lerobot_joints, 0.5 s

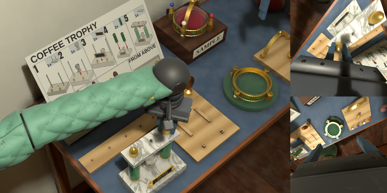R joints 129 62 -110 94 -72 103 -150, 743 -494 1096, 0 0 -100, 0 -100 0, 110. L joints 105 25 -89 115 -75 91 -132, 604 -64 953, 1 0 -100, 67 74 0, 22. Torso joints 465. Camera 17 292 1935, 56 -28 -78, -44 -90 0
{"right_j1.pos": 129.3, "right_j2.pos": 62.1, "right_j3.pos": -110.5, "right_j4.pos": 93.7, "right_j5.pos": -71.7, "right_j6.pos": 103.2, "right_j7.pos": -149.6, "right_grip.pos": 100, "left_j1.pos": 105.1, "left_j2.pos": 25.2, "left_j3.pos": -88.7, "left_j4.pos": 115.1, "left_j5.pos": -75.2, "left_j6.pos": 90.9, "left_j7.pos": -132.0, "left_grip.pos": 20, "t1.pos": 465.4}

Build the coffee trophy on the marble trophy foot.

{"right_j1.pos": 129.3, "right_j2.pos": 62.1, "right_j3.pos": -110.5, "right_j4.pos": 93.7, "right_j5.pos": -71.7, "right_j6.pos": 103.2, "right_j7.pos": -149.6, "right_grip.pos": 100, "left_j1.pos": 105.4, "left_j2.pos": 25.1, "left_j3.pos": -89.1, "left_j4.pos": 115.0, "left_j5.pos": -74.9, "left_j6.pos": 90.7, "left_j7.pos": -127.1, "left_grip.pos": 33, "t1.pos": 465.4}
